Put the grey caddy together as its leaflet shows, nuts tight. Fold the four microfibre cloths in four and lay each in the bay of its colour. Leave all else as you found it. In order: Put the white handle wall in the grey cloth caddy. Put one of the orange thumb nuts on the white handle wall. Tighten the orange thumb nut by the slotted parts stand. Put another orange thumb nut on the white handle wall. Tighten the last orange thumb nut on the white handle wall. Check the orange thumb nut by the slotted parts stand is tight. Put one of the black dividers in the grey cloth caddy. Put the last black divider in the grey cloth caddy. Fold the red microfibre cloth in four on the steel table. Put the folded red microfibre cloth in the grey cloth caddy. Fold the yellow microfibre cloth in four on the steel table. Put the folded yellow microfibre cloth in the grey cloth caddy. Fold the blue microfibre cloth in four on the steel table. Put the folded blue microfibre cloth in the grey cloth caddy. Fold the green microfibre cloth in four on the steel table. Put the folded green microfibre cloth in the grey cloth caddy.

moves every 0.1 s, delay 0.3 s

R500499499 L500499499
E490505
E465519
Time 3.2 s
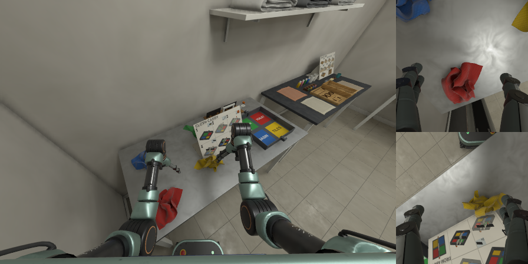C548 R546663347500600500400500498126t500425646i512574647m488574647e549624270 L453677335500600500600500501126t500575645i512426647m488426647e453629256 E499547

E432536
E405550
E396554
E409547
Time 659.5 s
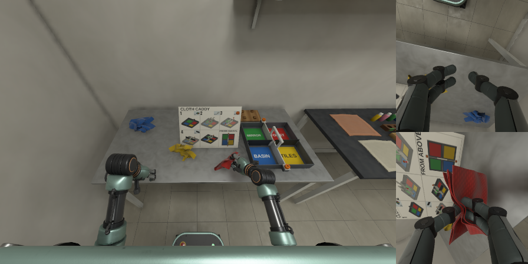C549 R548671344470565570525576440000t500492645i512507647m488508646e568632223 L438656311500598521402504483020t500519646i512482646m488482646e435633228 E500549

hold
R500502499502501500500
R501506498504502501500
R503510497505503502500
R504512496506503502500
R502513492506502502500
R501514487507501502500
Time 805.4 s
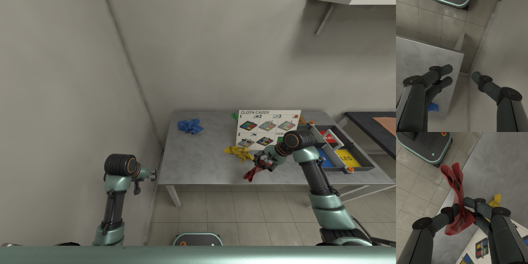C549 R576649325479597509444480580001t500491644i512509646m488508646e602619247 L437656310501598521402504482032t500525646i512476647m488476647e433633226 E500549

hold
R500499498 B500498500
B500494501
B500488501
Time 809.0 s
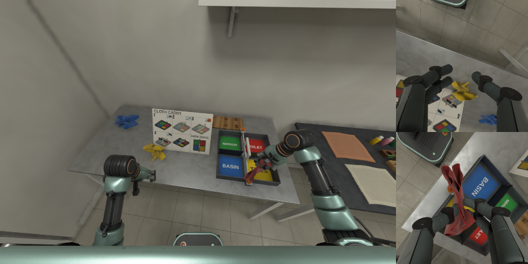C549 R576649325479597509444480580001t500491644i512509646m488508646e605619246 L437656310500598521402504483032t500525646i512476647m488476647e436633226 E500549

B499457505
B499461505
B499468504
B500473503
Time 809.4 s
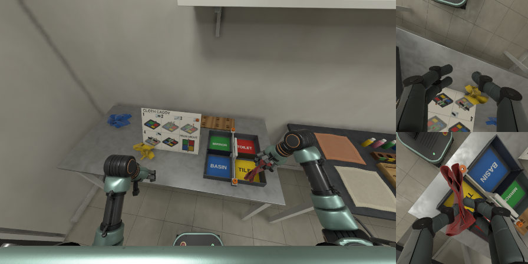C549 R576649325479597509444480580001t500491644i512509646m488508646e604619246 L437656310500598521402504483032t500525646i512476647m488476647e434633226 E500549

B500478502
B500484502
B499490501
B500495501
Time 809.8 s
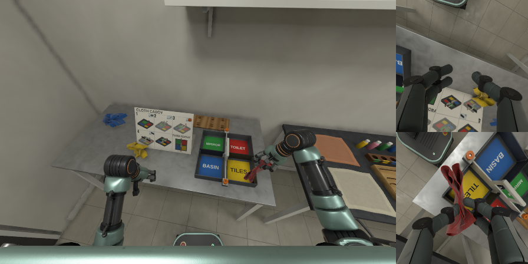C549 R576649325478597509444480580001t500491644i512509646m488508646e601619246 L437656310500598521402504483032t500525646i512476647m488476647e432633226 E500549

B506498500
B519497500
B534494500
B547492500
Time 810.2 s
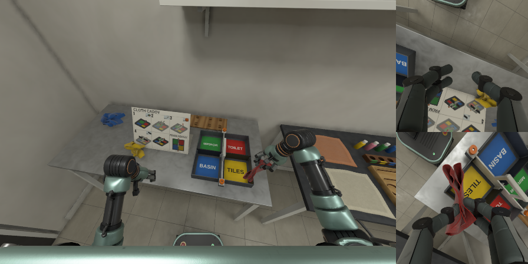C549 R576649325478597509444480580001t500491644i512509646m488508646e602619247 L437656310500598521402504483032t500525646i512476647m488476647e432633227 E500549

B556490500
R501502505499499500500 B560489500
B560489500
B554491500
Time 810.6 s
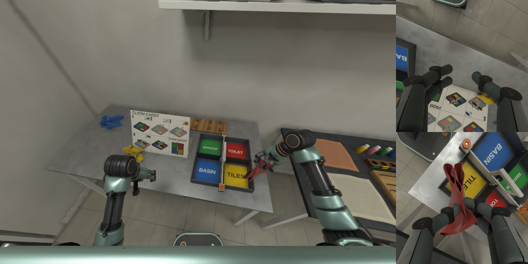C549 R577649326479597509444480580001t500491644i512509646m488508646e603619252 L438656311501598521402504483032t500525646i512476647m488476647e434633231 E500549

B546492500
B534494500
B521496500
hold
